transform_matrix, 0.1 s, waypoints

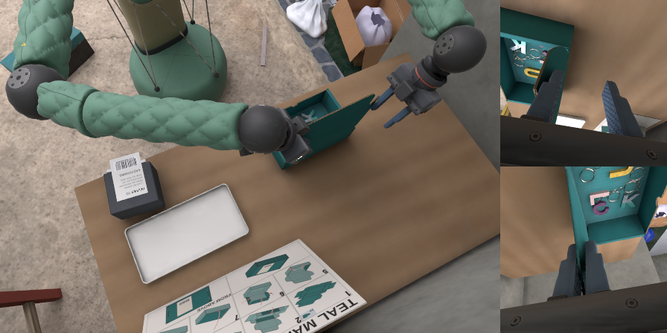R 957 -79 170, 7 58 -81, -99 13 0, 7. L 1018 131 157, -6 -40 -91, 99 -14 0, 45. Base. Camera 1122 -373 849, -25 21 -94, 59 81 2
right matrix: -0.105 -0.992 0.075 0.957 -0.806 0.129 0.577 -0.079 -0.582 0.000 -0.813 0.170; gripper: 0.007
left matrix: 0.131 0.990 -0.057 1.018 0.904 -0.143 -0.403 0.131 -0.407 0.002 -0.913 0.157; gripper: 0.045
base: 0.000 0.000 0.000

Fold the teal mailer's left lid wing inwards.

right matrix: -0.116 -0.990 0.081 0.959 -0.809 0.141 0.571 -0.080 -0.576 0.001 -0.817 0.162; gripper: 0.000
left matrix: 0.126 0.990 -0.068 1.000 0.871 -0.143 -0.470 0.132 -0.475 0.000 -0.880 0.157
